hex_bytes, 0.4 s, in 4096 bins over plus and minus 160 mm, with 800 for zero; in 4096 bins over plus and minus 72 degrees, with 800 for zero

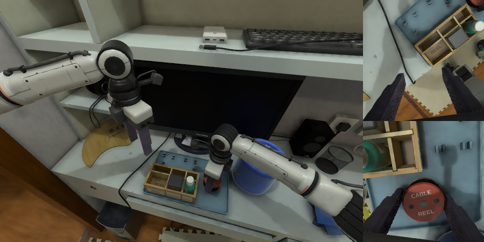R 122 573 281, 0 100 0, 48 0 87, 73. L -129 365 299, 0 100 0, 72 0 -69, 66. Base. Head 14 42. Camera 606, 0 67 74, 100 0 0

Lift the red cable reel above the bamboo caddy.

7FE8017FE80880A8008EA8008008008008008007B2800800800800800
